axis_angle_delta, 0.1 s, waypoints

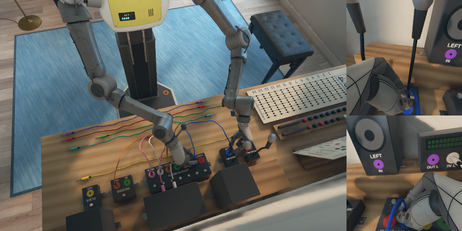R 715 116 83, 13 65 -75, 98 -19 0, 0, tips 17 42 134, 19 60 137, 7 48 68, -11 46 60. L 717 312 87, 26 -58 -77, -93 -38 -3, 0, tips 17 -39 134, 18 -59 136, 7 -48 71, -11 -45 64. Base. Camera 947 -97 1074, -44 16 -88, 28 96 4

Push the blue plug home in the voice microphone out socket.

right position: 0.0 -0.7 0.5; rotation: 0.08 -0.01 -1.00 0.3; thumb: 0.1 0.3 -0.2; index: 0.0 -0.2 -0.1; middle: 0.0 0.0 0.0; ring: 0.0 -0.1 0.1
left position: 0.0 -0.3 -0.1; rotation: 0.07 -0.99 0.12 0.6; thumb: 0.0 0.0 -0.1; index: 0.0 -0.1 0.0; middle: 0.0 0.0 0.0; ring: 0.0 0.0 0.0
base: 0.0 0.0 0.0
